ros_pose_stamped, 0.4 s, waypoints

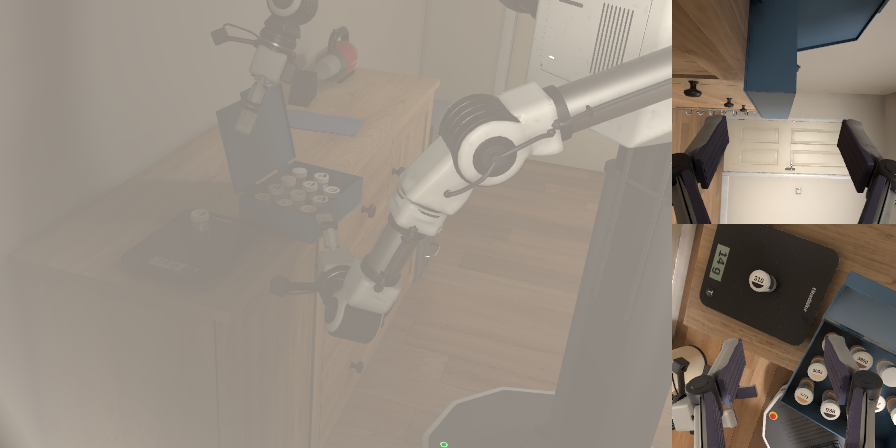R 580 -301 208, 40 5 -92, -39 -90 -21, 62. L 501 -139 43, -20 -98 0, 0 0 100, 83. Camera 956 846 647, -39 -80 -46, -91 41 5
right_pose: {position: {x: 0.5801, y: -0.3010, z: 0.2078}, orientation: {x: -0.955, y: 0.216, z: -0.192, w: 0.068}}
right_gripper: {position: 0.0618}
left_pose: {position: {x: 0.5008, y: -0.1385, z: 0.0432}, orientation: {x: 0.704, y: -0.074, z: -0.072, w: 0.702}}
left_gripper: {position: 0.0830}

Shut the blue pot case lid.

right_pose: {position: {x: 0.5526, y: -0.3377, z: 0.2311}, orientation: {x: -0.934, y: 0.292, z: -0.208, w: 0.006}}
right_gripper: {position: 0.0648}
left_pose: {position: {x: 0.5021, y: -0.0848, z: 0.0644}, orientation: {x: 0.705, y: -0.074, z: -0.073, w: 0.701}}
left_gripper: {position: 0.0891}
